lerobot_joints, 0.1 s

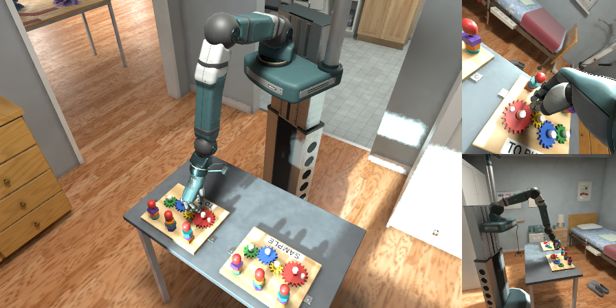R joints -20 65 103 -18 8, 547 198 113, -13 4 -99, 96 24 -12, 0, tips 15 38 124, 21 51 126, 4 51 125. Torso joints 859. Base. Camera 852 863 1020, -42 -61 -67, -82 57 -2
{"j1.pos": -20.0, "j2.pos": 65.2, "j3.pos": 102.7, "j4.pos": -18.3, "j5.pos": 7.7, "grip.pos": 0, "thumb_x.pos": 15.3, "thumb_y.pos": 37.9, "thumb_z.pos": 124.5, "index_x.pos": 21.3, "index_y.pos": 50.5, "index_z.pos": 125.5, "middle_x.pos": 3.8, "middle_y.pos": 50.7, "middle_z.pos": 125.4, "t1.pos": 858.5, "forward.pos": 0.0, "left.pos": 0.0, "turn_left.pos": 0.0}

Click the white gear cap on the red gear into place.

{"j1.pos": -20.5, "j2.pos": 68.2, "j3.pos": 106.4, "j4.pos": -30.5, "j5.pos": 1.4, "grip.pos": 0, "thumb_x.pos": 15.3, "thumb_y.pos": 41.7, "thumb_z.pos": 124.4, "index_x.pos": 21.2, "index_y.pos": 49.9, "index_z.pos": 125.4, "middle_x.pos": 3.8, "middle_y.pos": 50.9, "middle_z.pos": 125.2, "t1.pos": 858.5, "forward.pos": 0.0, "left.pos": 0.0, "turn_left.pos": 0.0}
